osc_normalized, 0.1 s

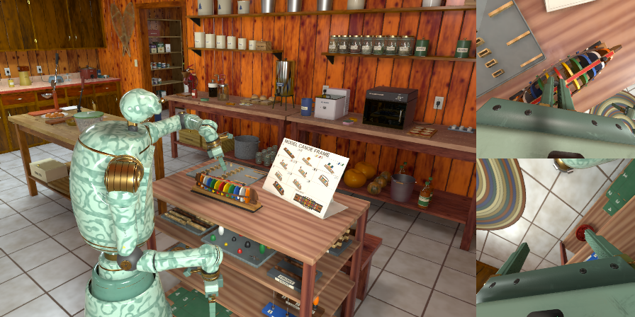R 372 -296 618, 0 0 -100, 0 100 0, 110. L 483 217 958, 35 1 -94, 1 -100 -1, 9. Base. Camera 307 -1350 1569, 15 93 -34, 99 -15 0

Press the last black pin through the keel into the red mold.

[0.000, 0.000, 0.000, 0.000, 0.000, 0.000, -1.00, -0.003, -0.047, -0.021, 0.005, -0.001, -0.004, 1.00, 0.000, 0.000, 0.000]
